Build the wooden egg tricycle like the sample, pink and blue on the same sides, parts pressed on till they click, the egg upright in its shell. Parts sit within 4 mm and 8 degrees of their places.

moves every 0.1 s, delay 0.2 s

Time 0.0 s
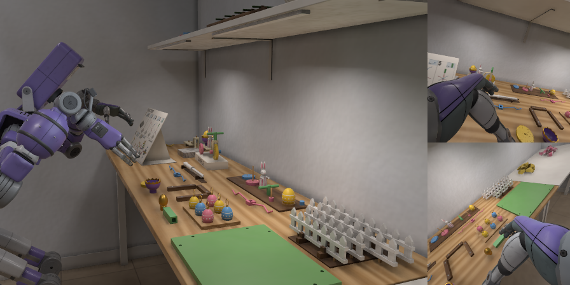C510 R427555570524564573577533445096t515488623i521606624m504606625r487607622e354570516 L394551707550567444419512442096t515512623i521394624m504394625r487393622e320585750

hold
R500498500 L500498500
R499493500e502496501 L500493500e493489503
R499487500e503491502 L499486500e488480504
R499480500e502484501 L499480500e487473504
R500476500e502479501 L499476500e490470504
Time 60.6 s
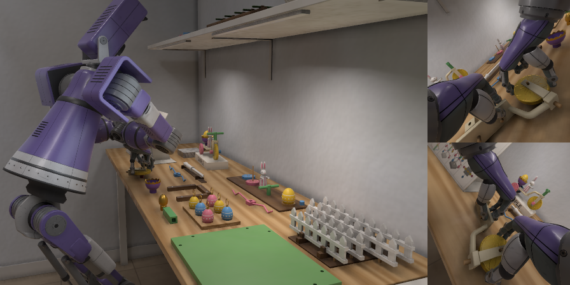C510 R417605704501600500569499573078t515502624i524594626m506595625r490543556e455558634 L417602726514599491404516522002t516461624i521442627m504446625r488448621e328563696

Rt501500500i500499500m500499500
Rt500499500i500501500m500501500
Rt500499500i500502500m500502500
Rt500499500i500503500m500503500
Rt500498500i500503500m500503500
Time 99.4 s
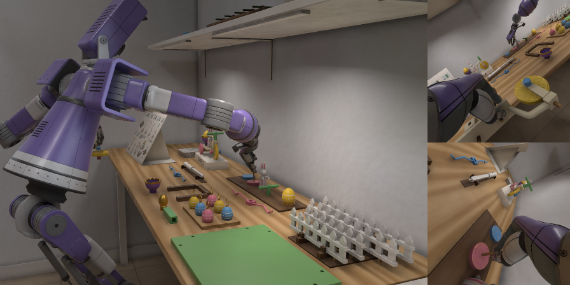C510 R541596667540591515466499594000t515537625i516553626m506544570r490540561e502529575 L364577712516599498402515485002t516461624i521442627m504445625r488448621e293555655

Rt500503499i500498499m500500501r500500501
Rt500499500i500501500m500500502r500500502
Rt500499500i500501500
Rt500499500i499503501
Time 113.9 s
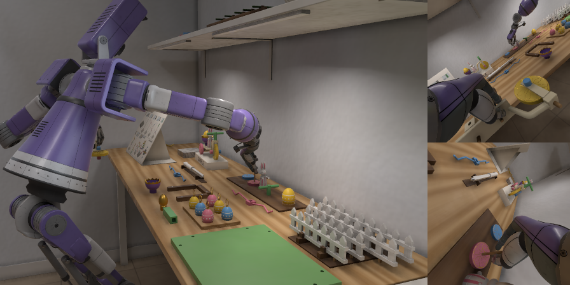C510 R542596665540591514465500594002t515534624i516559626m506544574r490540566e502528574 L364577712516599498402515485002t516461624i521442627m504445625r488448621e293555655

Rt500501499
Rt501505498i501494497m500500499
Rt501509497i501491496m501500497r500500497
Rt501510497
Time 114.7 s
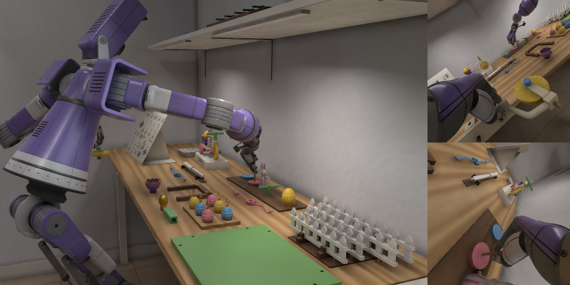C510 R542596665540591514465500594000t515537624i516554625m506544570r490540562e502528574 L364577712516599498402515485002t516461624i521442627m504445625r488448621e293555655

hold
R500499500m500500497r500501497
R499494503
R497487505m500500497r500501498
R493478507
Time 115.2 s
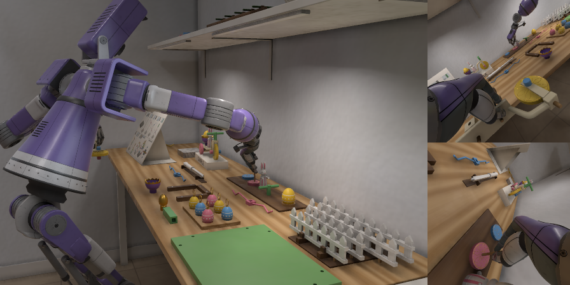C510 R542596665540591514465500594000t515537624i516554625m506544566r490541558e502528574 L364577712516599498402515485002t516461624i521442627m504445625r488448621e293555655

R489472508m500501498r500501499e503483497
R473476511500499500500e503483497
R457487513500498501500e502489497
R447495514500497501500e501494500
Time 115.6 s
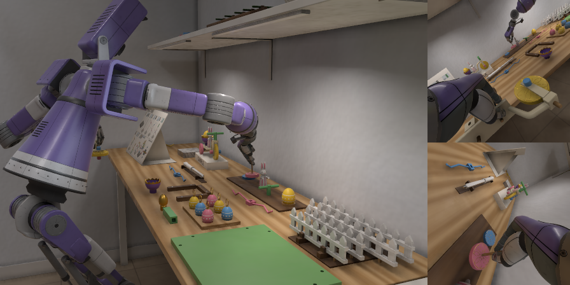C510 R538586669540591515465500594000t515537624i516554625m506545564r490542556e503524574 L364577712516599497402515485002t516461624i521442627m504445625r488448621e293555655

R444498515500496500500
R445497515501496500500
R444499515500496501500
R444499515500497501500
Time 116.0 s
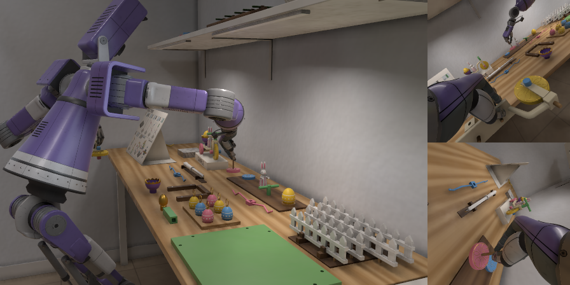C510 R517584675539590517461500592000t515538624i516554625m506545563r490543556e504521574 L364577712516599498402515485002t516461624i521442627m504445625r488448621e293555655

R445498515500497501500
R444499514500496501500
R446498514500496500500e498508524
R444499515500496500500e497508527
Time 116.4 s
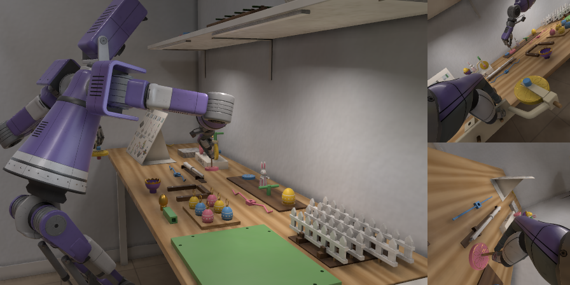C510 R494583681537591518457500590000t515538624i516554625m506545563r490543556e504524579 L364577713516599498402515485002t516461624i521442627m504445625r488448621e293555655

R445499515500497500500e494510531
R445498514500497501500e492511533
R445499514500496501500e490512535
R443499515500496500500e487512539
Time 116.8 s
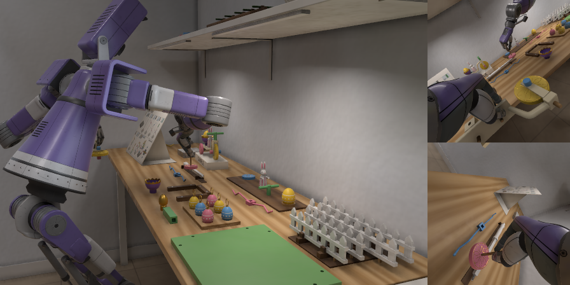C510 R469583688536591521452499588000t515538624i516554625m506545563r490543556e501528594 L364577713516599498402515485002t516461624i521442627m504445625r488448621e293555655

R444498515501496500500e484512539
R445498514501497500500e480511541
R444499514500496500500
R445500514500496500500
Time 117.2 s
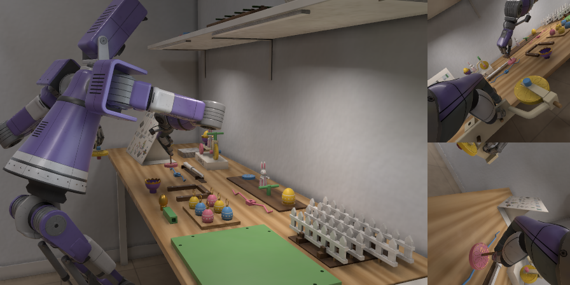C510 R446582694535591523447499585000t515538624i516554625m506545563r490543556e495533610 L364577712516599498402515485002t516461624i521442627m504445625r488448621e293555655

R447505514500497501500
R459518511500498501500
R472531507500498500500e479519515
R487532503 L500500500
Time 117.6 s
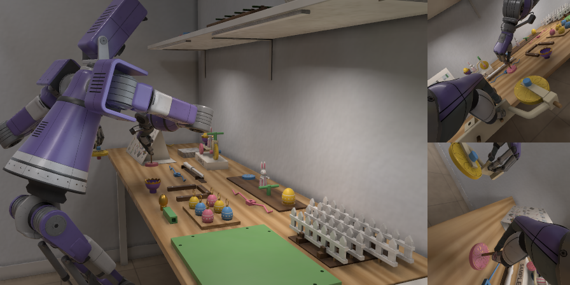C510 R426583699533591524444499583000t515538624i516554625m506545563r490543556e487537622 L364577713516599498402515485002t516461624i521442627m504445625r488448621e293555655

R495526501
R499514500
hold
hold
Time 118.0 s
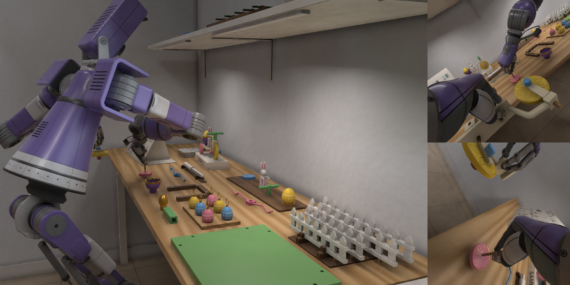C510 R421595701533591524443499582000t515538624i516554625m506545563r490543556e480544626 L364577713516599498402515485002t516461624i521442627m504445625r488448621e293555655

R500500500
R500501500
R500503500501500501500
R501505499502500501500
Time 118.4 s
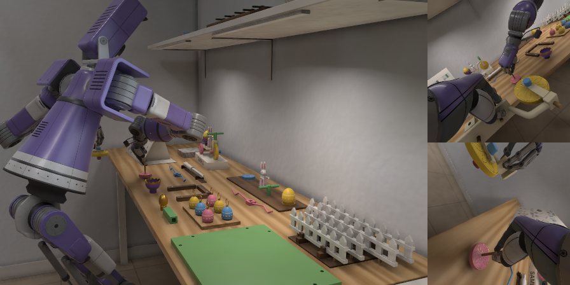C510 R421596701533591525443499582000t515538624i516554625m506545563r490543556e480545625 L364577713516599498402515485002t516461624i521442627m504445625r488448621e293555655

R501506498502500501500
R501505498502500501500
R501503499
hold
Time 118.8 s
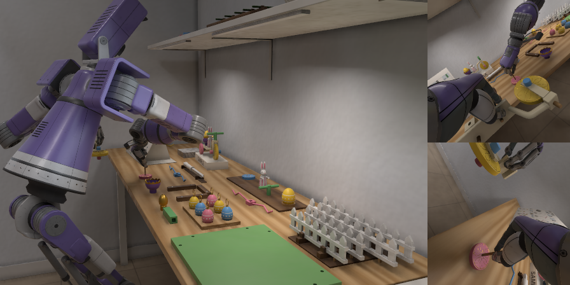C510 R421598700532591527443496582000t515538624i516554625m506545563r490543556e480547623 L364577713516599498402515485002t516461624i521442627m504445625r488448621e293555655

hold
Rt501507498i501494498
Rt500502499i500498499
Rt500499500i500501500
Rt500499500i500501500
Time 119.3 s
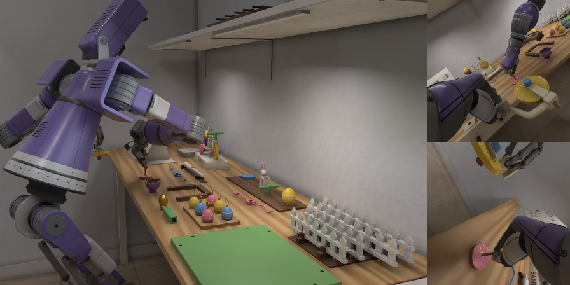C510 R422598700532591527443495582000t515537624i516554625m506545563r490543556e480548623 L364577713516599498402515485002t516461624i521442627m504445625r488448621e293555655

Rt500498500i500502500
Rt500498500i499502500
Rt500494500i499507500m500500502r500499501
Rt500491500i499511500r500499505
Rm500498505r500499505
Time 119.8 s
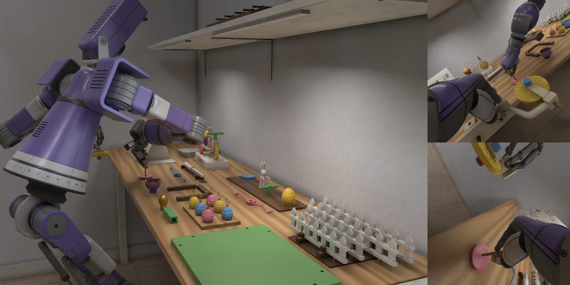C510 R422598700532591527443495582001t515535624i516556625m506545563r490543556e480548623 L364577713516599498402515485002t516461624i521442627m504445625r488448621e293555655

Rm500499504r500499506
Rm500499507r500499505
Rr500499504
Rm500499504
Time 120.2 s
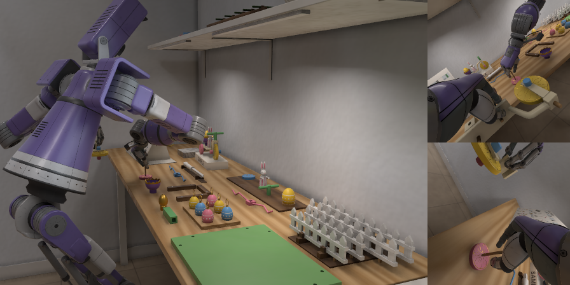C510 R422598700532591527443495582014t515527624i515567625m507544568r490541562e480548623 L364577713516599498402515485002t516461624i521442627m504445625r488448621e293555655

Rm500500502r500500501
hold
hold
R497490498t500495500i500505500
R497479495500501500500t500489500i500511500
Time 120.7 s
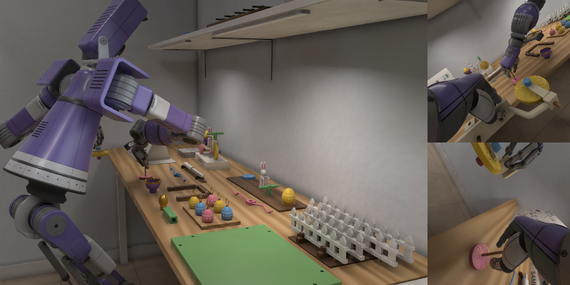C510 R422598700532591527443495582015t515526624i515567626m507543574r490540566e480548623 L364577713516599498402515485002t516461624i521442627m504445625r488448621e293555655

R509473493500505502500t501484500i500516500
R527476492500510504500t501483500i500517500e517487486
R544485494500514505500t500485500i500515500e522489476
R554496496499517506500e521494471
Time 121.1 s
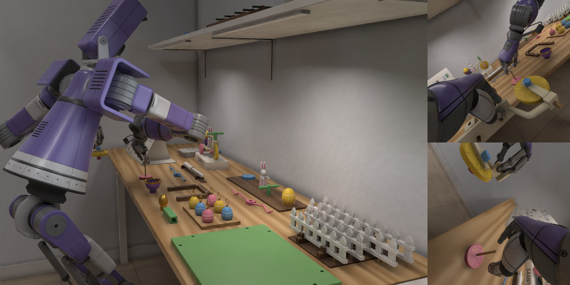C510 R423590698531591526447494584034t515513624i515581626m507543574r490540566e482545622 L363577713516599497402515485002t516461624i521442627m504445625r488448621e293555655

R558502497499518507500e519497469
R559501498500518507500t500498500
R561501498500518506500
R560502498499518506500
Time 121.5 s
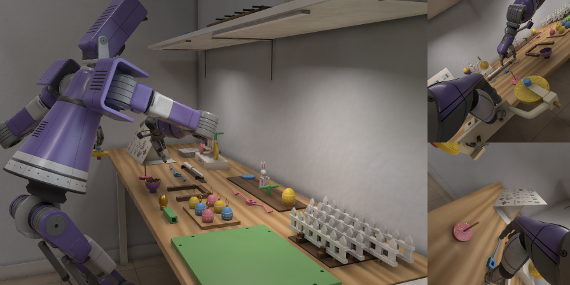C510 R445588696528594518469491595052t515501624i515593626m507543574r490540566e491542611 L364577713516599497402515485002t516461624i521442627m504445625r488448621e293555655

R560502498499518506500
R561502497500518506500
R560502497500518506500e508492482
R559502497500518506500
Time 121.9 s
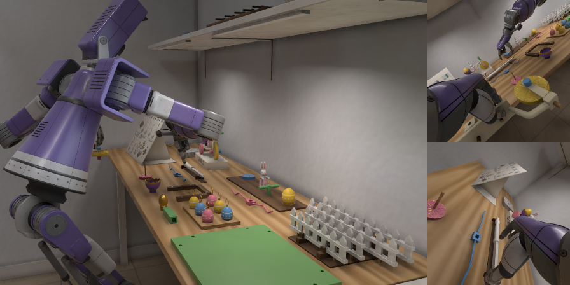C510 R470589695523597511495490599053t515501624i515593626m507543574r490540566e496540600 L364577713516599498402515485002t516461624i521442627m504445625r488448621e293555655

R560501498500518506500
R559502497499517506500
R560501498499517506500
R561501497500518506500
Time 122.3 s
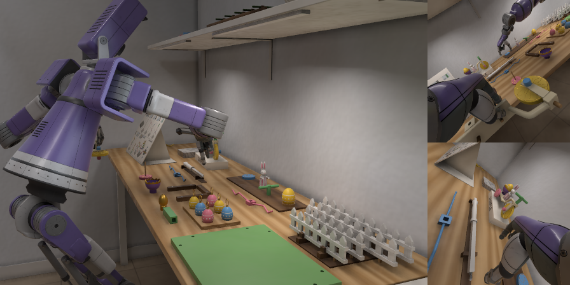C510 R494590693516599505521491597053t515501624i515593626m507543574r490540566e498538594 L364577713516599498402515485002t516461624i521442627m504445625r488448621e293555655

R561502497500518506500e502493504
R559502497500518506500
R557501498500517506500
R551501498500515505500
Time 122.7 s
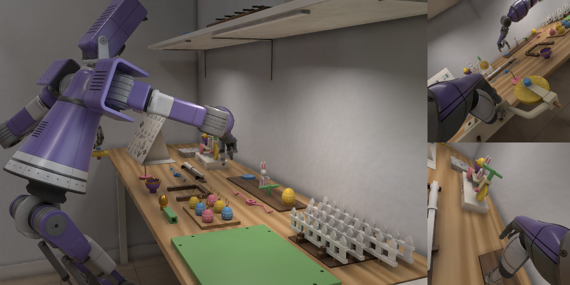C510 R519591691508600501545495589053t515501624i515593626m507543574r490540566e499536594 L364577713516599498402515485002t516461624i521442627m504445625r488448621e293555655

R541501498500512504500
R528501498500509502500
R515501499499505501500
hold
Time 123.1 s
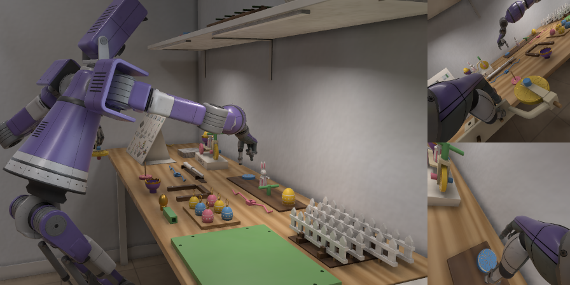C510 R539591690500600501563500578053t515501624i515593626m507543574r490540566e498534601 L364577713516599498402515485002t516461624i521442627m504445625r488448621e293555655

hold
hold
hold
hold
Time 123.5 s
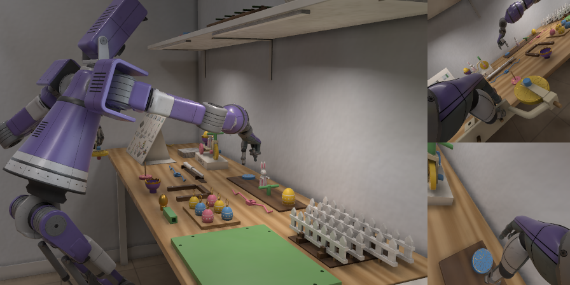C510 R540591690500600500564500577053t515501624i515593626m507543574r490540566e498534602 L364577713516599498402515485002t516461624i521442627m504445625r488448621e293555655

Rt500499500i501502500m499500504
Rt500495500i504506500m499504522
Rt500491499i506510499m498525542
Rt500489499i507510499m499549543
Rm499557527
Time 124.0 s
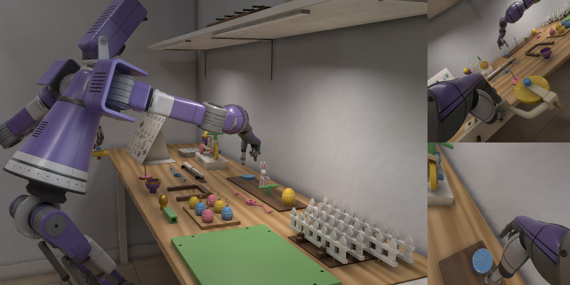C510 R540591690500600500564500577059t515497624i518597626m506544589r490540566e498534602 L364577713516599498402515485002t516461624i521442627m504445625r488448621e293555655

Rm502536507
Ri501501500m502518500
hold
hold
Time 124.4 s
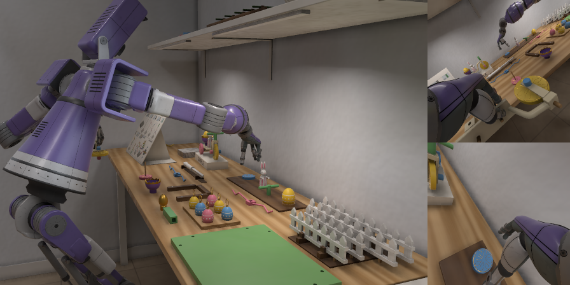C510 R540591690500600500564500577096t515488623i524606624m506603625r490540566e498534602 L364577713516599498402515485002t516461624i521442627m504445625r488448621e293555655

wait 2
Rt500508501i500496501m500496500
Rt500510501i500490501m500490500
Rt500508501i500489500m500488500
Rt500506500i500493499m500495500
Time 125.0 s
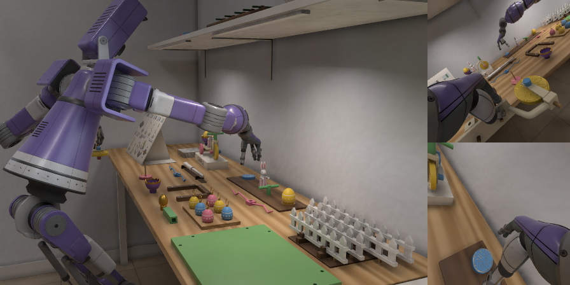C510 R540591690500600500564500577091t515495624i524600626m506602625r490540566e498534602 L364577713516599498402515485002t516461624i521442627m504445625r488448621e293555655

Rm500496500
Rt500505500
Rt500501500
hold
R500503500
R499511500
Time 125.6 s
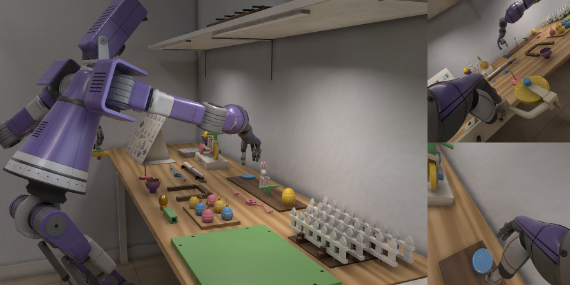C510 R540591690500600500564500577077t515502624i524593625m506593625r490540566e498534602 L364577713516599498402515485002t516461624i521442627m504445625r488448621e293555655

R498522501
R497532502501500500500
R498534501
R499529500
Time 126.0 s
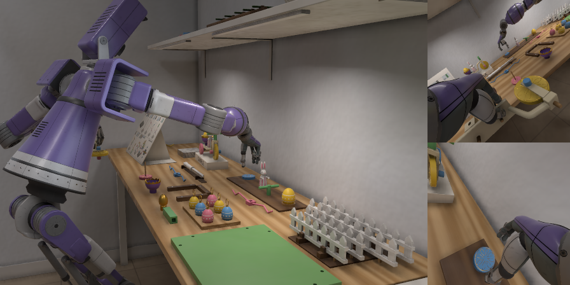C510 R539595690500600500564500577077t515501624i524593625m506593625r490540566e497536603 L364577713516599498402515485002t516461624i521442627m504445625r488448621e293555655

R499521500
hold
R500503501
hold
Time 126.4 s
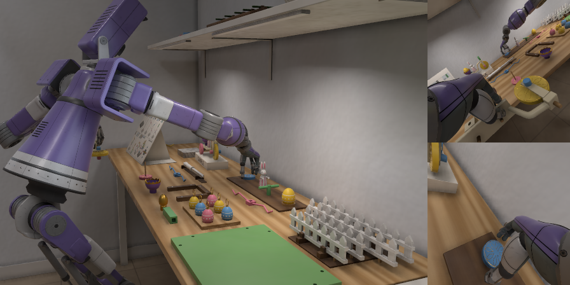C510 R539608691500600500564500577077t515501624i524593625m506593625r490540566e493542606 L364577713516599498402515485002t516461624i521442627m504445625r488448621e293555655

hold
Rt500505500i500496500m500496500
Rt500506500i500495500m500495500
Rt500506500i500494500m500495500
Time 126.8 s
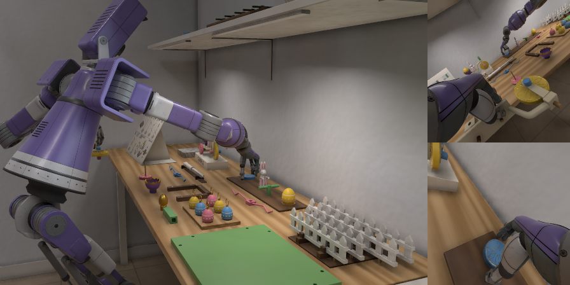C510 R539608691500600501564500577077t515501624i524593625m506593625r490540566e493542606 L364577713516599498402515485002t516461624i521442627m504445625r488448621e293555655

Rt500505500i500494500m500495500
Rt500505500i500495500m500495500
Rt500505500i500495500m500495500
Rt500505500i500495500m500495500
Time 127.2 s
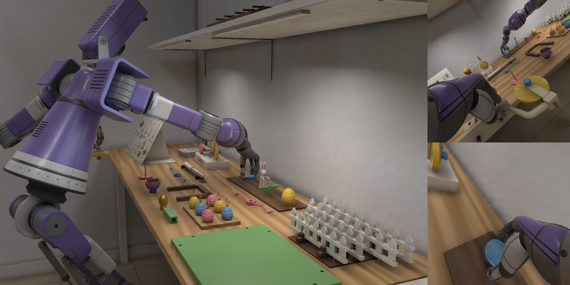C510 R539608691500600501564500577062t515509624i524585625m506586625r490540566e493542606 L364577713516599498402515485002t516461624i521442627m504445625r488448621e293555655

Rt500499500i500499500m500495500
Rt500501500m501500500
Rt500508500i500497500m500498500r500500499
Rt501516499i500493500m500495499r500500497
Rt501519498i499491499m499492498
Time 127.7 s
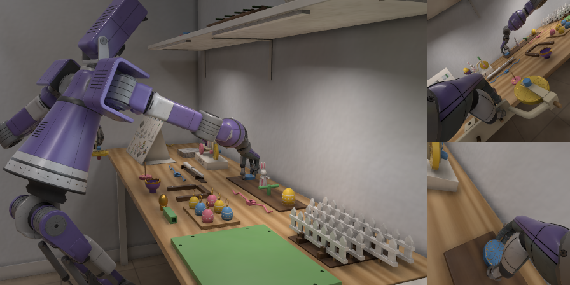C510 R539608691500600501564500577057t515510624i524582625m506582625r490540566e493542606 L364577713516599498402515485002t516461624i521442627m504445625r488448621e293555655

Rt501517498i499491499r500500497
Rt501518498i499489499m500490498r500500497
Ri499490499m500491499
Rr500500497
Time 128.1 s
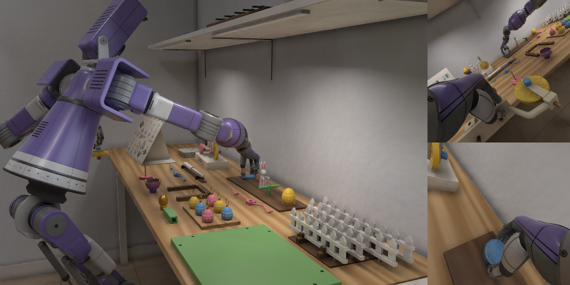C510 R539608691500600501564500577054t515513624i524581625m506581625r490540562e493542606 L364577713516599498402515485002t516461624i521442627m504445625r488448621e293555655

hold
R500497500r500501497 L501499500500501500500
R500487500e505491496 L504499499500504500500
R497475499 L508500497499508500500
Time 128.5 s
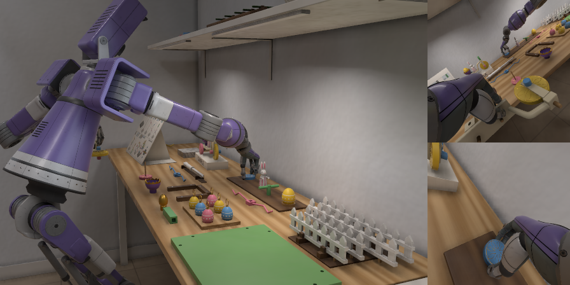C510 R539608691500600501564500577054t515512625i524581625m506581625r490540559e493542606 L364577713516599498402515485002t516461624i521442627m504445625r488448621e293555655

R489465499500498500500r500501499 L512500495499512500500
R476465498500495500500 L514499495500516500500
R461474498500492500500 L516498494500518500500
R448486497500489500500r500501499 L518499494500518500500
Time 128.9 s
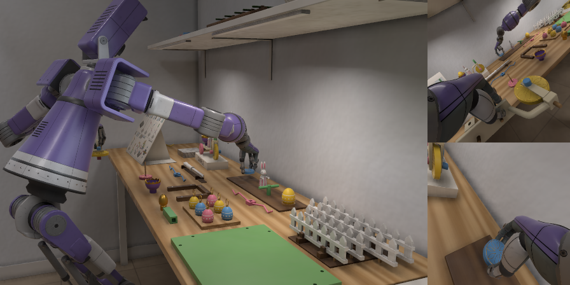C510 R537600691500600501563500577054t515512625i524581625m506581625r490541557e496538602 L367577711515599495401515495002t516461624i521442627m504445625r488448621e293554660

R442494496499488500500 L518499493500518500500
R443495496499488501500e503500488 L518499494500518500500
R442495497500488501500e502499492 L518499494500519500500
R441496497500488501500 L518499494500519500500
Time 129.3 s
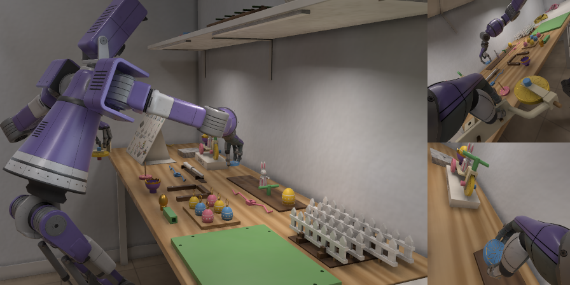C510 R518592690501600501552499585054t515512625i524581625m506581625r490543556e499537593 L373576709514599492403515520002t516461624i521442627m504445625r488448621e295552671

R441496497500488501500 L518498493500518500500
R441496497499487501500 L518499493500519500500
R441495497500487500500 L518499493500519499500
R442495497500488500500 L518499493500518499500
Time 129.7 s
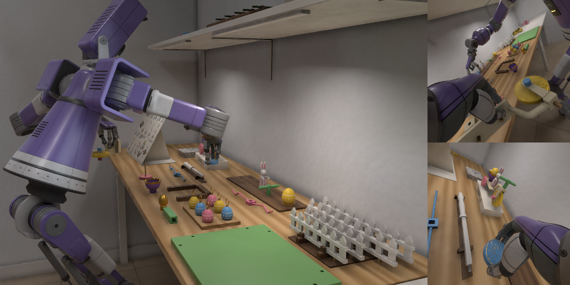C510 R491590688500600501535499594054t515512625i524581625m506581625r490543556e499538591 L382576705510599488414514548002t516461624i521442627m504445625r488448621e299545687

R442496496500488501500e496503512 L518498493500518500500
R442495496500488501500 L518498494500519500500
R444495497500488500500 L517499494499518500500
R442495497500488500500 L518500493499518500500
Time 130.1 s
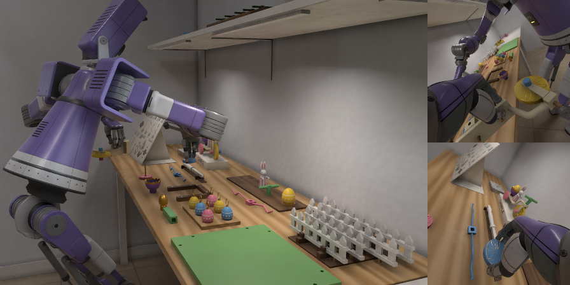C510 R470588687500600501520499598054t515512625i524581625m506581625r490543556e498539594 L388576703507599486427514567002t516461624i521442627m504445625r488448621e304539697

R447496497499489500500 L518499493500518500500
R453496497499490501500 L519499493500519499500
R464497498500492501500 L519499493500519500500
R476498499500495500500e495500512 L518499493500518500500
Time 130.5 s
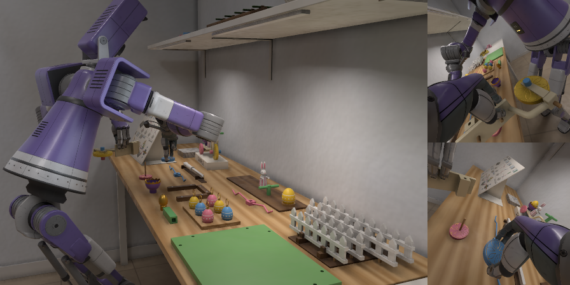C510 R447586686500600501504499600054t515512625i524581625m506581625r490543556e494542602 L395576700503599484447515583002t516461624i521442627m504445625r488448621e317544704

R489499499 L517500493501517500500e532506511
R496499500500499500500 L514503494500514500500e525500510
L509511497500509500500e515502505
L504515498500505500500
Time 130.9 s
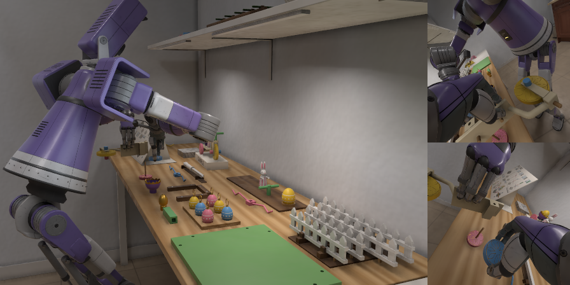C510 R436585685500600501496499600054t515512625i524581625m506581625r490543556e492543608 L402576697499599484471515595002t516461624i521442627m504445625r488448621e332550709

L501511499
hold
hold
hold
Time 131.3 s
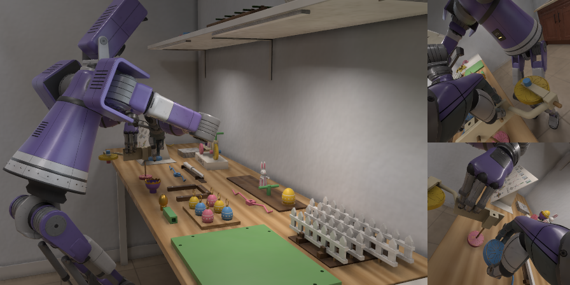C510 R436585685500600501496499600054t515512625i524581625m506581625r490543556e492543608 L405580696497599485480515597002t516461624i521442627m504445625r488448621e336551710

Rt500518497m501492498
Le499496501
Le496487506
Le494477511
L500500500e493474512
